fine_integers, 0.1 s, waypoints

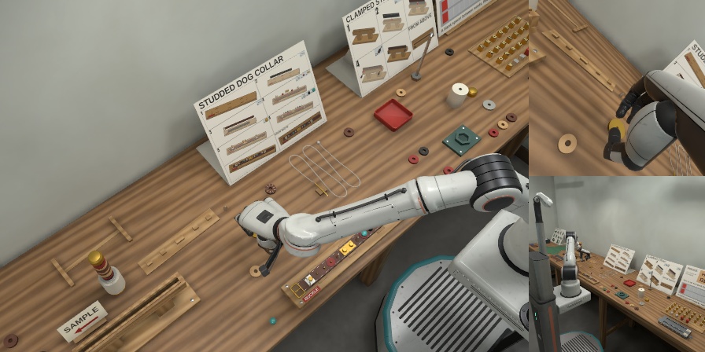R 595 543 77, 8 -7 -99, 100 6 8, 10, tips 24 44 155, 25 89 157, 9 61 105, -14 57 94, -31 55 84. Base. Camera 135 929 1361, 40 -36 -85, -67 -74 0
59502,54314,7721,20851,22075,79,986,2445,4428,15508,2463,8944,15669,890,6145,10490,-1427,5703,9376,-3072,5533,8409,0,0,0

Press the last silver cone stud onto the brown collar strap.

67380,52599,7721,20888,22034,47,1027,2439,4420,15509,2423,8940,15639,882,6172,10532,-1440,5791,9296,-2986,5614,8338,0,0,0
